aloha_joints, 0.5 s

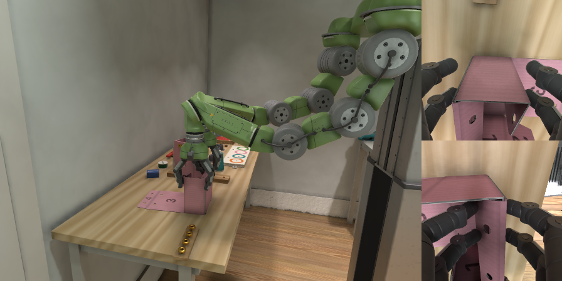R joints -20 25 36 41 60 -144 -102, 555 -15 121, -15 0 -99, -99 0 15, 25, tips 19 -21 147, 18 20 147, -18 19 147, -18 -20 147. L joints -9 19 30 61 56 -143 -114, 581 123 116, 0 0 -100, 100 2 0, 72, tips 18 44 146, 18 -44 147, -18 -45 146, -18 44 147. Torso joints 780. Base. Camera 403 958 487, 14 -96 -25, -99 -15 2
[-0.149, 0.331, 0.527, 1.067, 0.976, -2.487, -1.994, 0.57, 0.018, 0.044, 0.146, 0.018, -0.044, 0.147, -0.018, -0.045, 0.146, -0.018, 0.044, 0.147, -0.343, 0.438, 0.636, 0.724, 1.055, -2.519, -1.783, 0.19, 0.019, -0.021, 0.147, 0.018, 0.020, 0.147, -0.018, 0.019, 0.147, -0.018, -0.020, 0.147, 0.780, 0.000, 0.000, 0.000]

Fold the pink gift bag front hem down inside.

[-0.149, 0.330, 0.525, 1.068, 0.973, -2.485, -1.995, 0.57, 0.018, 0.044, 0.146, 0.018, -0.044, 0.147, -0.018, -0.031, 0.146, -0.018, 0.031, 0.146, -0.346, 0.414, 0.631, 0.735, 1.048, -2.505, -1.788, 0.07, 0.019, -0.015, 0.144, 0.018, 0.010, 0.144, -0.018, 0.009, 0.143, -0.018, -0.011, 0.144, 0.780, 0.000, 0.000, 0.000]
